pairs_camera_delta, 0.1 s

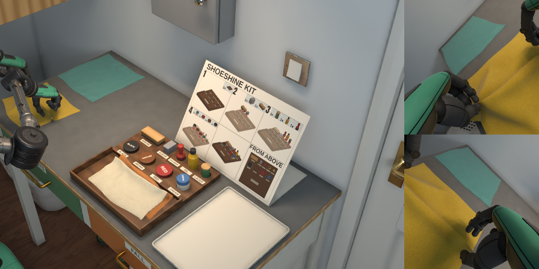R -552 -88 1856, -1 76 65, 63 -50 59, 32, tips 15 23 124, 24 70 126, 7 71 125, -10 40 66, -22 39 60. L -683 -190 1952, -1 77 64, -84 34 -43, 0, tips 20 -45 122, 23 -59 124, 6 -45 124, -10 -43 56, -22 -42 50. Base. Camera 1172, 1 -76 -65

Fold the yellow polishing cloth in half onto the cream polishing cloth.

R: position x=+0 y=+8 z=+7 rotation rx=+0.1 ry=+0.0 rz=+0.0 grip=-1 thumb thumb_x=+0 thumb_y=+0 thumb_z=+0 index index_x=+1 index_y=+0 index_z=+1 middle middle_x=+0 middle_y=+0 middle_z=+0 ring ring_x=+0 ring_y=+0 ring_z=-1 little little_x=+1 little_y=+0 little_z=-1 | L: position x=+0 y=+0 z=+0 thumb thumb_x=-2 thumb_y=-18 thumb_z=-8 index index_x=-1 index_y=+8 index_z=-2 middle middle_x=-1 middle_y=+10 middle_z=-6 ring ring_x=+0 ring_y=+0 ring_z=+0 little little_x=+1 little_y=+1 little_z=+1 | base forward=+0 left=+0 turn_left=+0.0
